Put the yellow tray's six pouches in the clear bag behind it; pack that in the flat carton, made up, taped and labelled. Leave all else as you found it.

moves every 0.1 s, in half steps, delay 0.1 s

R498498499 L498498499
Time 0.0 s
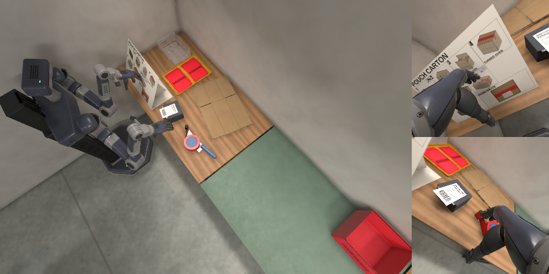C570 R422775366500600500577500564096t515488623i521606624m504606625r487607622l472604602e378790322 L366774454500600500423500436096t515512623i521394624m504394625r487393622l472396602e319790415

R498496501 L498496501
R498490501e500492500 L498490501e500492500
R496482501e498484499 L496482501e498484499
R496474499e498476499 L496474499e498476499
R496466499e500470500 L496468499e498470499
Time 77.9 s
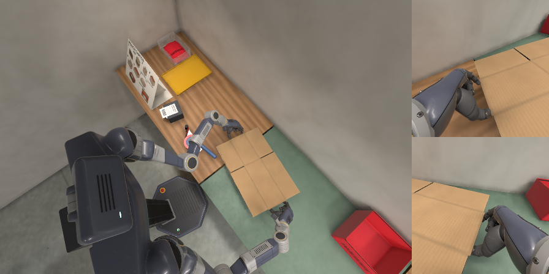C570 R591787256479587545590500543044t515507624i515587626m506543574r490540566l479539560e511728184 L539787361522587456410500456044t513493624i515412625m506457574r490460566l479461559e468735307

B501493503
Ri503499500 B501493503
B501493503
B501493503
Rt503500500 Li502502501 B501494503
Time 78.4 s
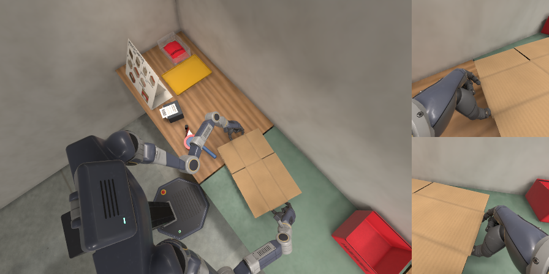C570 R593787254478587545590500544044t515506624i515587625m506543574r490540566l479539560e514728181 L540787359522587456411500454043t513493624i515412625m506457574r490460566l479461559e470735304

Ri502500501 B501495503
B501495502
Rt503500500 B501496502
Lt506498500 B500497501
B500497501
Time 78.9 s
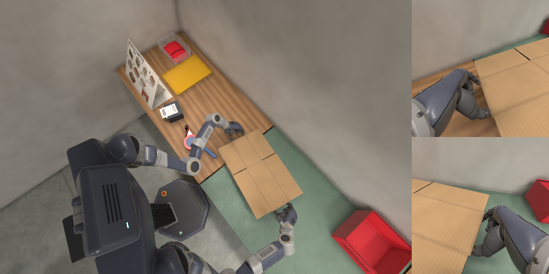C570 R595787254478587545589500545044t515507624i515588626m506543574r490540566l479539560e517728180 L541787358523587456412500453043t513492624i515412626m506457574r490460566l479461559e471735302

Lt506499500
Ri502498500 Li502502500 B501499501
hold
B500498501
B501491504
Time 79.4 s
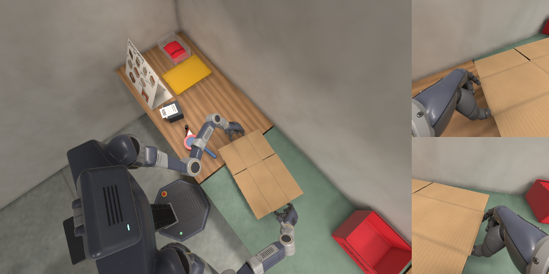C570 R595787253478587545589500545043t515507624i515587625m506543574r490540566l479539560e518728179 L541787358523587457412500453043t513493624i515413626m506457574r490460566l479461559e472735301

B503480509
B505468514
Li502501500 B507458519
Ri501499500 B509450523
B510445525
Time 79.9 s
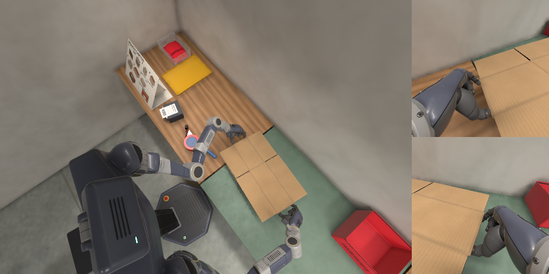C570 R602787250476587543587500549043t515507624i515587625m506543574r490540566l479539560e528728173 L544787352525587457414500449043t513493624i515413626m506457574r490460566l479461559e477735293

B510444525
B510445525
Rt503501500 B510448524
B508455521
B506464517
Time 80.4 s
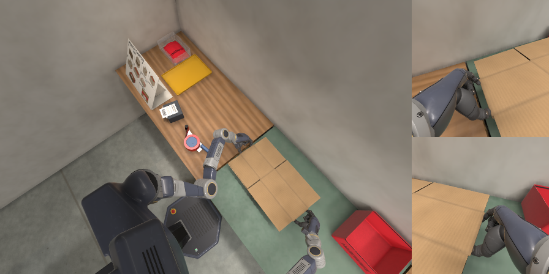C570 R622787243472587541582500557043t515507624i515587625m506543574r490540566l479539560e555728159 L554787338529587460419500441044t513493624i515413625m506457574r490460566l479461559e493735273

B504474512
B503486506
Ri502499501
hold
Rt503500500
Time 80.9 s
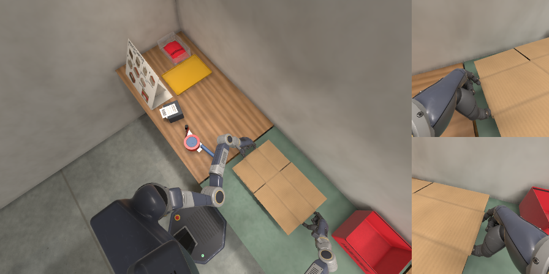C570 R630787241470587540580500560043t515507624i515587625m506543574r490540566l479539560e566728154 L558787334530587461421500438044t513493624i515413625m506457574r490460566l479461559e499735266

hold
Lt506498500
hold
Ri503498500
Rt503499500 Lt505497500
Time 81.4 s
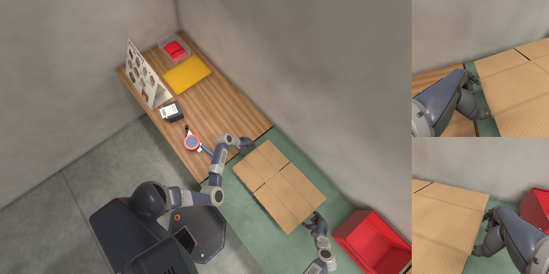C570 R629787241470587540580500560043t515507624i515588626m506543574r490540566l479539560e565728154 L557787334530587461421500438044t513493624i515413625m506457574r490460566l479461559e499735266

hold
hold
Rt503500500
R492500507 L506500490
R490526506 L508526486
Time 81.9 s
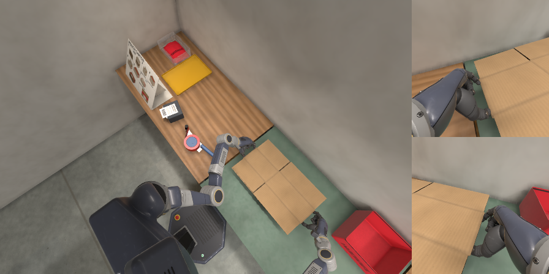C570 R629787241470587540580500560043t515507624i515587625m506543574r490540566l479539560e566728154 L557787334530587461421500438043t513493624i515412625m506457574r490460566l479461559e499735266

R491560504i502499500 L512560484499504497500
R493580505498496499500 L514578480i502502500
R490582506 L515582479
R486570508495496497500i502499501 L514570480502502501500
R485554510491496495500 L511552481505502503500i503503500
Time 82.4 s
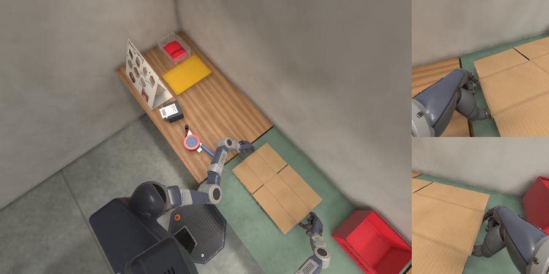C570 R630803239471587539580500560043t515507624i515587625m506543574r490540566l479539560e564733162 L559803332530587461421500439043t512493624i514412625m506457574r490460566l479461559e496738269

R484536512490496494500 L510534483509502505500
R485524514489496491500 L510522483510502506500i504503501
R485512514491496492500i504498501e508494507 L512510484507504504500t507497501
Re507494504 L509504484502504501500t507496501
Li505502501
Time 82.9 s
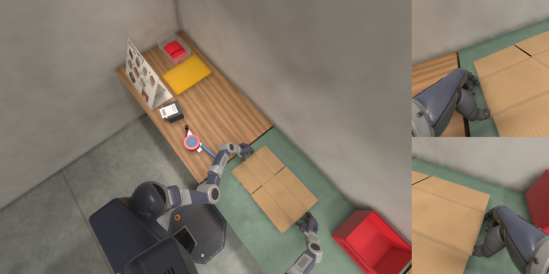C570 R630812239476592532580500560043t514507624i514588625m506543574r490540566l479539560e563734166 L559812332524592469421500439044t512493624i514413625m506457574r490460566l479461559e494739269

Rt504500501
Ri505497501
Ri505497500
Lt506495501
Ri505497500 Li505502501e487510502
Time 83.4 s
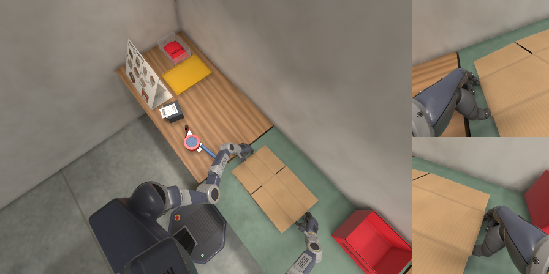C570 R630812239477592531580500560043t514507625i515588625m506543574r490540566l479539560e564734166 L559812332524592469421500439044t513493624i514413625m506457574r490460566l479461559e494739269

Rt504500500 Lt506495500e475520504
Lt506495500e471520506
Le470518508
Li505502500e473516510
Le475514511
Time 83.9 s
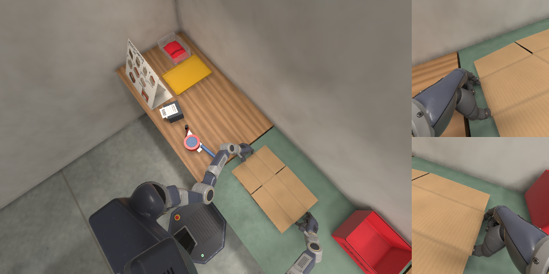C570 R630812239477592531580500560043t514507624i515587625m506543574r490540566l479539560e564734166 L559812332524592470421500439043t513493624i515413626m506457574r490460566l479461559e488743270

Rt504500500 Le474512513
Le474510513
Li505502500e476508514
hold
Le493502505
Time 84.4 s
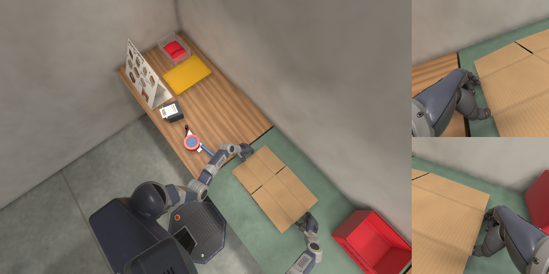C570 R630812239477592531580500560043t515507624i515587625m506543574r490540566l479539560e564734166 L559812332524592469421500439043t513493624i515413625m506457574r490460566l479461559e481747273

Li505502501
Ri505498501
hold
Lt506495500
hold
Re492510518
Re484518523 Lt506494501
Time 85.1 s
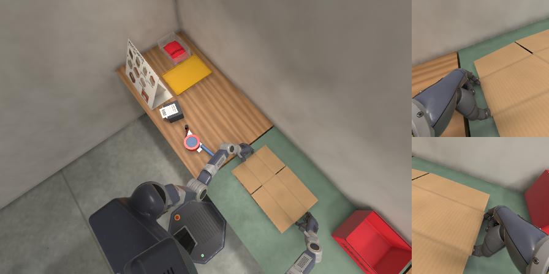C570 R630812239477592532580500560043t515507624i515588625m506543574r490540566l479539560e564734165 L559812332524592469421500439043t513493624i515413625m506457574r490460566l479461559e479747274

Re484520523
Re484518523
Re485516526
Ri504497501e487514527
Re487514527 Li506502501
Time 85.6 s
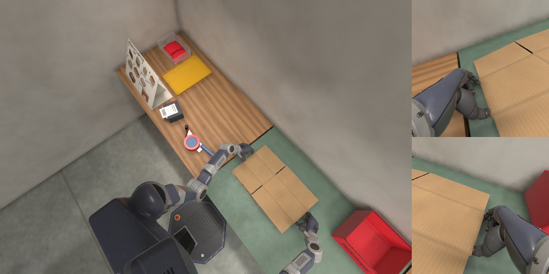C570 R630812239477592532580499560043t515507624i515587625m506543574r490540566l479539560e559739170 L559812332524592469421500439043t513493624i515413625m506457574r490460566l479461559e479747274

Re487512527
Rt504501500e488510528
hold
Lt506495500
hold
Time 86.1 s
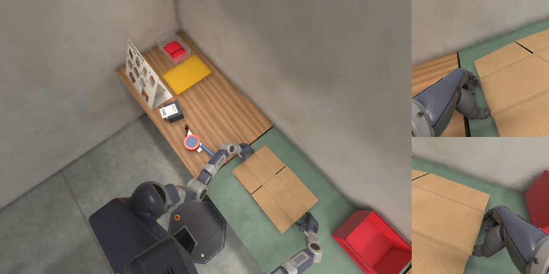C570 R630812239477592532580499559043t515507624i515588626m506543574r490540566l479539560e555742174 L559812332524592469421500439043t513493624i515413625m506457574r490460566l479461559e479747274

Rt504500500
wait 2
R490502506 L503506490
R498502496t504499500i505499501 L496506500t506497500i505501501
R500502496497494498500t503497500i504500501 L495504501502504501500t505499500i505499501
R500498500491496495500 L498504499507502504500t502498500
R498496503491498495500t499491501i502509500 L500502496507500504500t501508501i502491500
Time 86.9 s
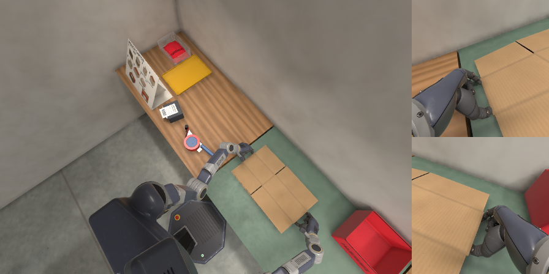C570 R631813238477592531579500561044t518506624i518587626m506543574r490540566l479539560e556741175 L558813333523592469420500440042t518492624i519413626m506457574r490460566l479461559e479747275

R494496506t497492500i502511499 L501502494t500509500i500489499
R492496509499498497500i501510499 L505504491t499511500i499488499
R489496512i501506499 L509504484500502500500t499509499i499492498
R487494515i500503499 L509504480t500508500i499495499
R483496518i501500500 L509506477t501507499i500497499
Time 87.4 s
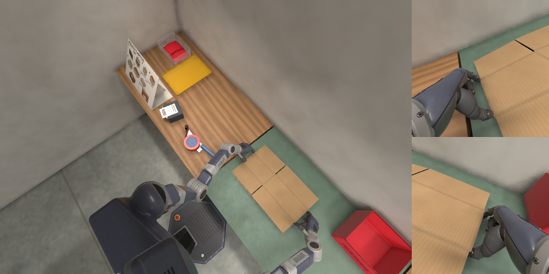C570 R630812239479594527580500561059t515497624i517600625m506543574r490540566l479539560e555742174 L559812333522594472421500439055t516499625i517401626m506457574r490460566l479461559e479747274

R484494516 L506506478i501499500
R486492513i503497501 L505508480t503501500i501501500
R487488511t504500501i504495502 Lt504494501i502509502m500500498r500500498l500500499
R487484511i505494502 Lt504488501i502514502m500500497r500500497l500500497
R488484509t505501501i505494502 L502502485t505489501i503513502m500500497
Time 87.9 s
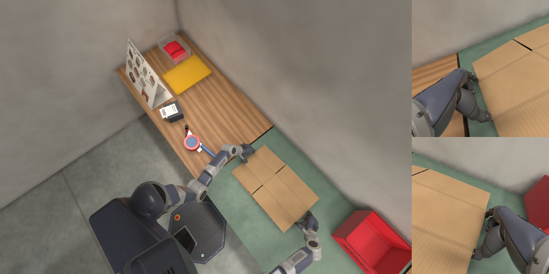C570 R629810240480594528580500560060t512497624i513601624m506543574r490540566l479539560e554743173 L560812332522594473421501439058t511502624i512401625m506457574r490460566l479461559e479747273

R489486512 L501494487t505493501i503509502m500500497r500500497
R490484510t503506501i502493502 L501482487m500500497r500500497l501499498
R491480508t503510501i501489502m500500497r500500498l500500498 L504468489t505498501i504504501m500500497l500499498
R489474507t503513502i501487502r500500497l501500497 L504456489500504500500t505499500i504503500m500500497r499499498
R489468507497498498500t503510502i502489502m500500497 L504448489502502501500t504500500i503501500m500500499
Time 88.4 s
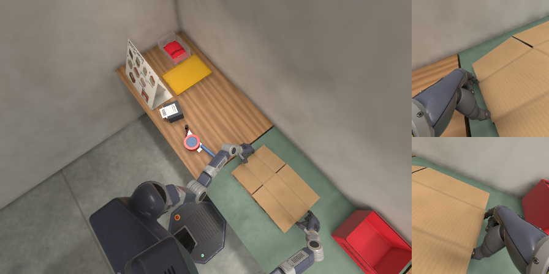C570 R629806240479594527580500561058t511497624i513597625m506543574r490540566l479539559e553744172 L560808331521594473421500439050t511497625i511407626m506457569r491460561l479460555e478748272

R486458513495498497500t504506501i503494501m500500497r500500497l501501497 L507442488503502502500t504500500m500500501r500499500l500500501
R483444518493498496500t504501500i502500500m500500497r500500497 L508438486505502503500t503503500i503499500m500500502r500500502
R481442521493498496500t504499500i502501500m500500497l500500498 L509440484505502503500t503504500m500500503l501501502
R482444522495498497500t503498500i501502500r500501498l500500499 L510446483505502503500r500501502
R480448523495500497500r499501500 L512448484503502502500i502499501m500500502l500501502
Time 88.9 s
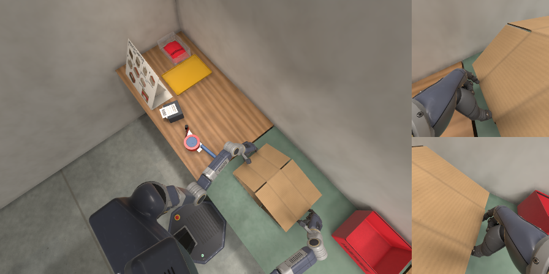C570 R627794243482596523579500561048t513503625i514590626m506544569r491540561l479540555e551744171 L561793329518596477421501439052t514499625i513406625m506457569r490459562l478460556e478749269

R478450526m500500501l500500501 L513448482502502501500r500500502
R475452532497498498500t502499500i500501500m500500502r500500502l500500502 L515448479m500500501l500500501
R473450535m500500503r500500502 L516448477i502500500m500500501
R469452538499500497500i501502499r500500502l500500502 L517446475498502499500t500501500
R465454540t502497500i501503500m500500502r500500502 L518446473t500502500i502499500m500500503r500500502l500500502
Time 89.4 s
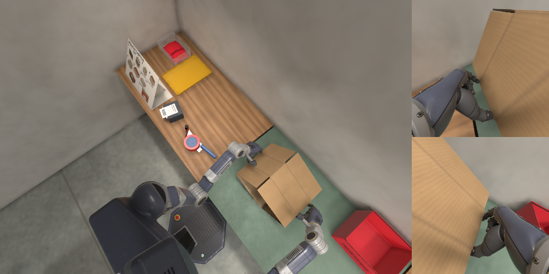C570 R621781250484597520579500561051t513502625i514592626m506543570r490540562l479540556e552744172 L565780325517596479420501439055t515501624i513405626m506457572r490459564l478461558e480748268

R462458545 L518452473494502494500
R461460547i500502500m500500501 L516458477487500490500
R460466549t502500500i500499500m500500501 L514464480480500486500i502501500
R460472549t502506500i500494500m500500499r500500499 L511470481478502482500
R462478545t502510501i501490501m500500497r500500497l500500498 L508480486478502482500i502501500
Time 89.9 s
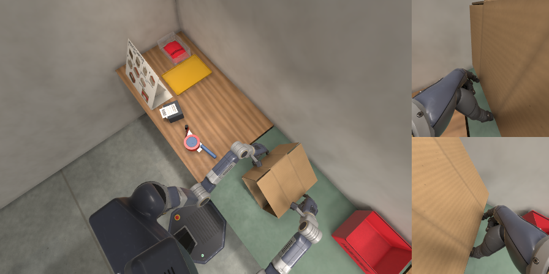C570 R612770262485597520579500561055t514499625i515594626m506543572r490540564l478540557e553744176 L570768318523593470420500439058t515503624i514403625m506457575r490459566l478461560e483746268

R462484542t501507501i501493501 L504484489480500483500
R465488540t501501500i501499500m500500497r500500497l501501498e512490519 L502488492481500485500
R467490537500498500500t501496500i501504500m500500497r500501497l501501498 L501494494482500487500t502500500
R472494528t502495500i502505500r500501498 L503496490487502490500i503500501
Rt504495500i503503500m500501500r500501500 Lt505500500
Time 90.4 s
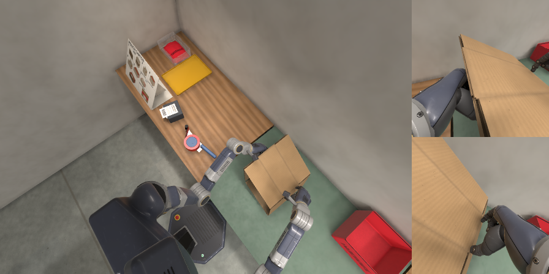C570 R604766273486597519580500560046t511506625i512590626m506544568r490541560l479541555e555742181 L571763316536581454421500439058t511503624i513404625m506457575r490459566l478461560e483746268

R484500512t504495500i503503500m500500502r500500502l500499501 L506500485t507500500i506500501
Rt504495500m500500503l500499502 Lt508501500i507501501
Rt504494499m500500503r500499503l500499502 Lt509501501
R483500513i503503500l500499502 L499516495t510501501i508501501e505498499
R482498515m500500502 L488536509t510501501i508501501
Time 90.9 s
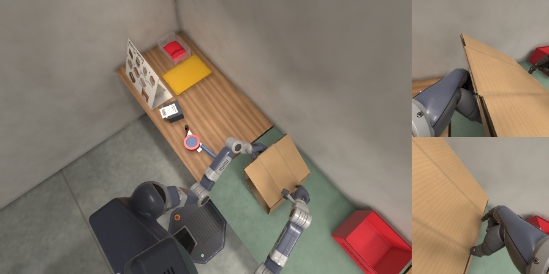C570 R604766273486597518580501559049t511504625i511592626m506544570r490541562l479540556e555742182 L571763316538579453421501438057t511502624i512403625m506457575r490459566l478461560e483746268

R488494509r500500501l500500502 L479554520499504502500t509501500i507502501
R497488498i504502500m500500502 L473564531502502504500t507501500
R509486484r500500501 L470572536507502504500i503502501
R517484475t501498500i502502500m500500503r500500502l501500502 L467580537510502506500t501500500
R523484469 L472586532513500510500t497499500i500499500
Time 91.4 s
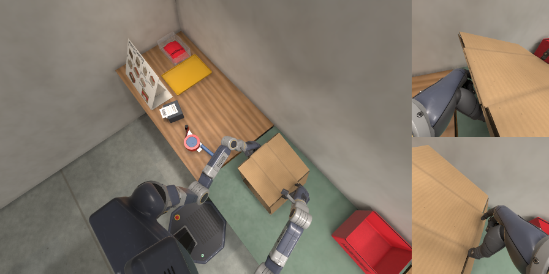C570 R603764274485597519579500561055t515499624i514595626m506544572r491540564l478540558e555742182 L565778324536581453420501440058t521503624i520405626m506457575r490459566l478461560e481747270

R528488463r500500502 L479586525515500511500t495499500i499499500
R531492458 L483582518516500512500t495500500i496499499
R533494455 L486576513518498513500t496500500i495499499
R534496453 L491566508516498512500t498500500
R534498453 L494554506511500509500
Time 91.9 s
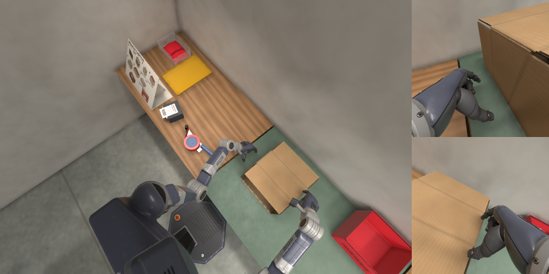C570 R611761264485597519579500562057t515497624i515596626m506544574r491540566l479539560e556741177 L560802331527590465420500440058t516503624i517404626m506457575r490459566l478461560e479748273

R534500453 L494542506509500505500
R535500451e509492480 L492532507509500505500
R525500466e509492484 L480506523
R508500486 L464476546
L465472540
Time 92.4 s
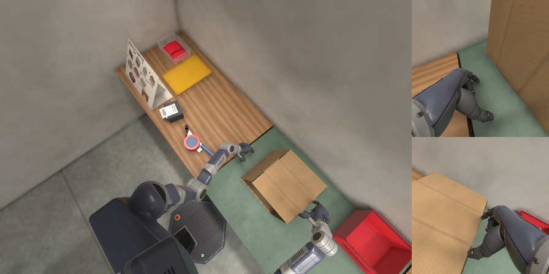C570 R621762251485597519579500562057t515497624i515596626m506544574r491540566l479539560e557740172 L557812335521594472420500440058t515503624i515404625m506457575r490459566l478461560e479747275

L483486518
hold
hold
hold
hold
